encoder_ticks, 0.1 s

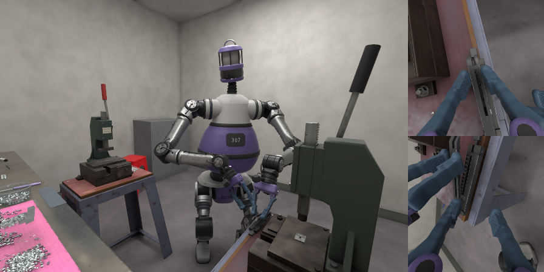R joints 36 30 -64 102 32 -51 -71, 501 -42 701, 48 47 -74, -53 -52 -67, 48. L joints 49 9 -62 71 -137 59 6, 595 -29 707, 37 -41 -83, -72 -70 2, 18. Torso joints 159. Camera 1209 -320 1107, -98 12 -16, 12 99 1
2453,2391,1317,3204,2408,1463,1245,48,2600,2151,1345,2854,493,2714,2112,18,159

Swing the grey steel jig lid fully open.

2453,2391,1317,3205,2408,1462,1246,48,2548,2202,1373,2948,450,2642,2126,0,159
